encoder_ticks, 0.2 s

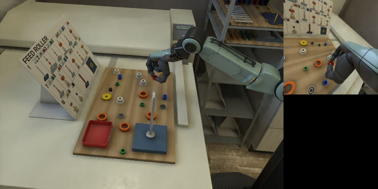R joints 24 2 109 -18 -76 38, 538 -246 106, 12 3 -99, 50 -87 4, 8, tips 23 36 129, 24 73 131, 8 53 80, -14 50 71. Torso joints 829. Base. Camera 660 532 663, -7 -77 -64, -100 6 3
2319,2072,3290,1846,1187,2475,8,23,36,129,24,73,131,8,53,80,-14,50,71,829,0,0,2048

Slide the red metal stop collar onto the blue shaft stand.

2297,2071,3309,1836,1165,2486,5,23,38,128,24,70,129,8,53,80,-14,50,71,830,0,0,2048
